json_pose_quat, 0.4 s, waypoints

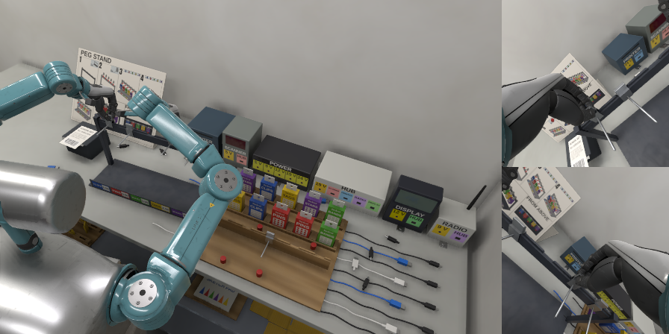R 613 -78 247, 6 -2 -100, 100 -5 6, 1, tips 15 38 124, 21 55 125, 4 54 125. L 644 147 247, 4 0 -100, -98 19 -4, 1, tips 16 -38 124, 22 -55 125, 5 -54 126. Base. Camera -172 -485 948, 70 13 -70, 23 -97 5
{"right": {"position": [0.613, -0.078, 0.247], "rotation": [0.030, 0.726, 0.687, 0.015], "gripper": 0.001, "thumb": [0.015, 0.038, 0.124], "index": [0.021, 0.055, 0.125], "middle": [0.004, 0.054, 0.125]}, "left": {"position": [0.644, 0.147, 0.247], "rotation": [0.016, -0.638, 0.770, -0.013], "gripper": 0.001, "thumb": [0.016, -0.038, 0.124], "index": [0.022, -0.055, 0.125], "middle": [0.005, -0.054, 0.126]}, "base": [0.000, 0.000, 0.000]}

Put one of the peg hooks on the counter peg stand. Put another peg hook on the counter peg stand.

{"right": {"position": [0.614, -0.078, 0.236], "rotation": [0.022, 0.726, 0.687, 0.009], "gripper": 0.000, "thumb": [0.016, 0.049, 0.121], "index": [0.020, 0.047, 0.122], "middle": [0.005, 0.048, 0.123]}, "left": {"position": [0.645, 0.148, 0.237], "rotation": [0.009, -0.638, 0.770, -0.007], "gripper": 0.000, "thumb": [0.017, -0.051, 0.120], "index": [0.021, -0.047, 0.122], "middle": [0.005, -0.048, 0.123]}}
